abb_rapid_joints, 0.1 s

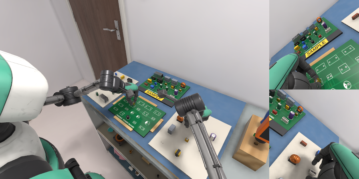R joints 93 65 -71 112 60 -73 48, 589 -248 70, -1 0 -100, 100 0 -1, 16, tips 15 25 125, 15 68 125, 6 44 74, -10 40 66, -22 39 60. L joints 70 20 -52 116 25 -111 60, 526 20 68, 0 1 -100, -100 -4 0, 0, tips 15 -35 125, 16 -55 126, 6 -45 65, -10 -43 58, -21 -42 52. Torso joints 126. Base. Camera 219 -349 551, 51 57 -64, 69 -72 -10
T_ROB_R: MoveAbsJ [93.1,65.0,-71.2,112.1,60.2,-72.9,48.3], vmax, fine, tool0;
T_ROB_R: g_MoveTo 16.1;
T_ROB_R: Set_thumb [15.1,25.1,124.7];
T_ROB_R: Set_index [15.0,68.3,125.5];
T_ROB_R: Set_middle [6.4,44.1,74.4];
T_ROB_R: Set_ring [-10.1,40.0,66.1];
T_ROB_R: Set_little [-21.6,38.7,59.6];
T_ROB_L: MoveAbsJ [70.1,19.5,-51.9,115.9,25.2,-110.6,60.2], vmax, fine, tool0;
T_ROB_L: g_MoveTo 0.0;
T_ROB_L: Set_thumb [14.8,-35.3,125.1];
T_ROB_L: Set_index [16.3,-55.2,126.4];
T_ROB_L: Set_middle [6.4,-44.8,64.7];
T_ROB_L: Set_ring [-10.2,-42.7,57.8];
T_ROB_L: Set_little [-21.3,-41.7,52.2];
Set_torso [126.2];
Set_base [0.0,0.0,0.0];

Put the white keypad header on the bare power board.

T_ROB_R: MoveAbsJ [91.6,65.9,-71.7,109.3,59.8,-69.5,45.7], vmax, fine, tool0;
T_ROB_R: Set_thumb [15.3,25.5,124.7];
T_ROB_R: Set_index [14.8,68.1,125.6];
T_ROB_R: Set_middle [6.4,44.0,74.4];
T_ROB_R: Set_ring [-10.1,40.6,65.3];
T_ROB_R: Set_little [-21.2,38.7,59.3];
T_ROB_L: MoveAbsJ [69.9,16.9,-54.5,112.8,23.0,-108.5,61.7], vmax, fine, tool0;
T_ROB_L: Set_thumb [16.2,-49.8,120.6];
T_ROB_L: Set_index [18.7,-40.7,120.9];
T_ROB_L: Set_middle [6.4,-44.7,63.6];
T_ROB_L: Set_ring [-10.2,-42.7,56.6];
T_ROB_L: Set_little [-21.3,-41.7,51.2];
Set_base [0.0,0.1,0.0];
